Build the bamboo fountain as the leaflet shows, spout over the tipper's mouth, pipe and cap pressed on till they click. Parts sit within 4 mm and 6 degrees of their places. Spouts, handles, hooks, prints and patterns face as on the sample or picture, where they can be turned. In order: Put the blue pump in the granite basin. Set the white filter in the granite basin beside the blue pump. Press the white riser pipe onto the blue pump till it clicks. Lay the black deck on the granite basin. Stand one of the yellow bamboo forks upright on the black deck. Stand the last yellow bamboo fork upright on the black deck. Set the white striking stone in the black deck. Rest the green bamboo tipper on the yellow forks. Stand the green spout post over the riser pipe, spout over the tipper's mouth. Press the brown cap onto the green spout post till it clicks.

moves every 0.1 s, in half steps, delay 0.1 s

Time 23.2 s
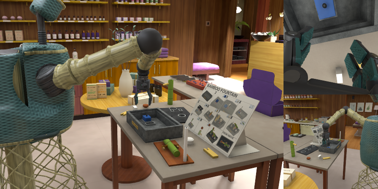C515 R501622662500600498403500523073e508518551

R485504547502536499500
R485506547503536500500
R485508547503536500500
R485510547500536500500
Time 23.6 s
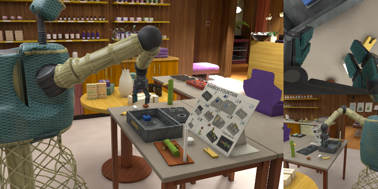C515 R497624673499600499414500551073e508516563

R485510547500536500500
R483508545502536499500
R485508544502534499500
R486508546502536499500
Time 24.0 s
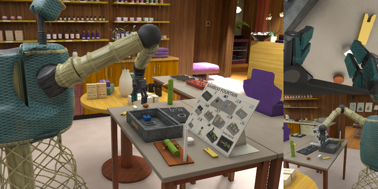C515 R494626682500600499428500570073e507514575

R485510547500536500500
R485510547500536500500
R483510545502536499500
R486510546502536499500
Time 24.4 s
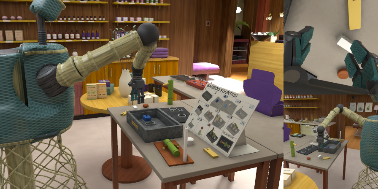C515 R491628693500600499453501588073e506512587

R486508546502534499500
R487508540500528500500
R489504530500522500500
R493502516503514500500
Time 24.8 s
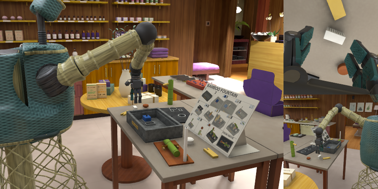C515 R488630701500600499472501596073e504512597

hold
hold
hold
hold
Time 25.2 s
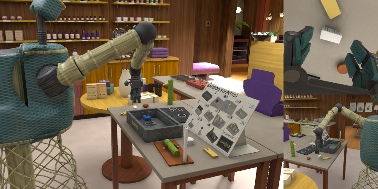C515 R488630701500600500473500596073e504512597

R496510498
R495524497
R495538497
R496546498
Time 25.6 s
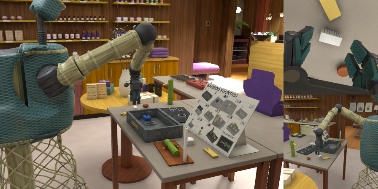C515 R487636701500600500473500596073e504514598

R497546500
R499538498
R499528498
R500520500
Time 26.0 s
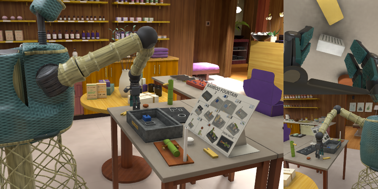C515 R487643700500600500473500596073e505518601

hold
hold
hold
hold
R498500501500500500473
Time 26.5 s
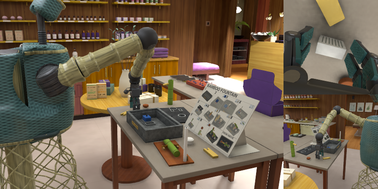C515 R487644700500600500473499596073e506518602

hold
hold
hold
hold
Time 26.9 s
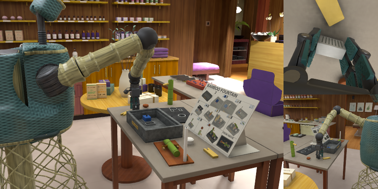C515 R487644701500600500473499596049e506518602

R500500500
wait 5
R500502497
hold
hold
R500502500
R500498500
R500486500
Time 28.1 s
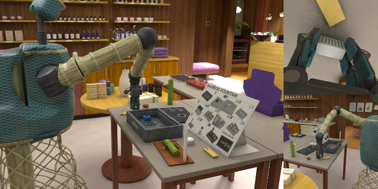C515 R487644700500600500473500596049e506518602

R500468500
R500440494500508500500
R503420485499516498500
R510418471500526500500
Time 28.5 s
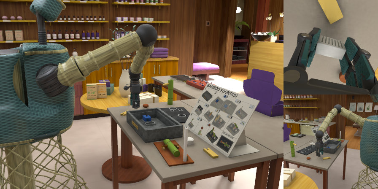C515 R488631698500600500480500598049e503511597

R513430460500532500500e488458442
R519444448498536501500
R519458439498536501500
R522468437500536500500
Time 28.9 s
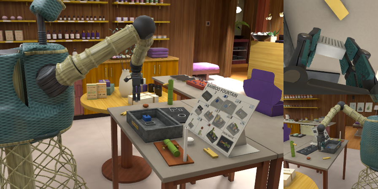C515 R492619686500600500507500600049e501503583

R523478431500536500500
R526488428498536501500
R526494428498536501500
R525498427499536498500
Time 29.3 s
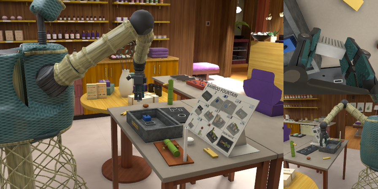C515 R497617673500600500530500595049e498498568

R523502428499536498500
R523502428498536501500
R526502428498536501500
R525506427499536498500
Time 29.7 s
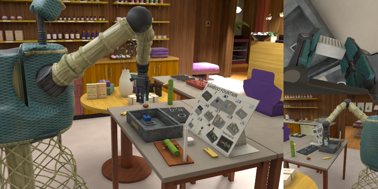C515 R502617657500600500555500583049e495495555

R523508428499536498500
R523512431498534501500e491504442
R524518430498536501500e492508444
R524528433499536498500
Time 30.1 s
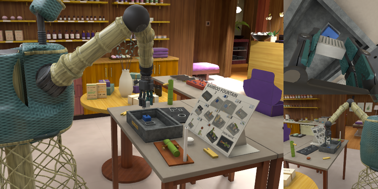C515 R508621639500600500578500563049e493495542

R521536438499536498500
R516544450500534500500
R514548464500530500500
R509544477497524500500
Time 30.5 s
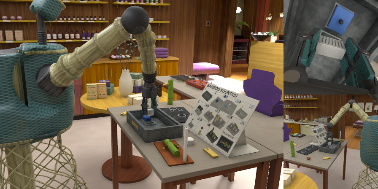C515 R512631629500600500590500543049e492497536

R504534489497518500500
R500524497499512498500
R498516501502508499500
R500508500500504500500
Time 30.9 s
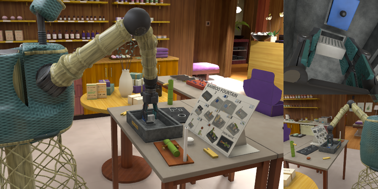C515 R512636628500600500594500535049e494498539

R500502500
hold
hold
hold
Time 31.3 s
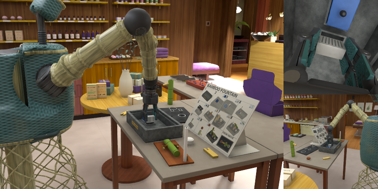C515 R512636628500600499594500535049e494498539

hold
R501502502
R500506503
R500508503
R501510502
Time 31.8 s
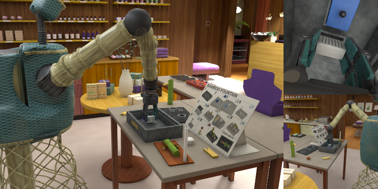C515 R512637629500600499594500535049e495499540

R500510500
R500510500
R498510501
R500500500
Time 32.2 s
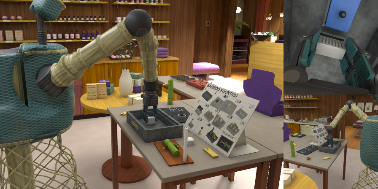C515 R513638629500600499594500535049e495499541

hold
hold
hold
hold
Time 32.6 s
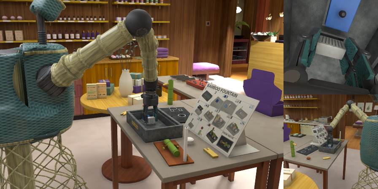C515 R513638629500600499594500535049e495499541

hold
R498498501
R498496501
R500494500
R499496498
